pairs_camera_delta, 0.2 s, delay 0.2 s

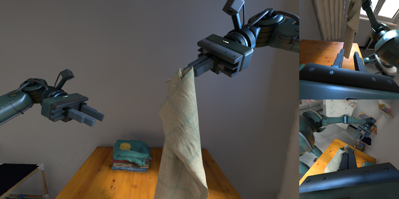R 84 -58 288, -86 51 -2, -39 -63 67, 2. L -154 55 351, 91 39 -14, -23 20 -95, 30. Base. Head 0 10. Camera 1265, 0 -98 -18

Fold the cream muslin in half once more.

R: position x=-6 y=+28 z=-11 rotation rx=+0.0 ry=-10.5 rz=-2.0 grip=+1 | L: position x=+6 y=-34 z=-10 rotation rx=+0.3 ry=+7.0 rz=+6.3 | base forward=+0 left=+0 turn_left=+0.0
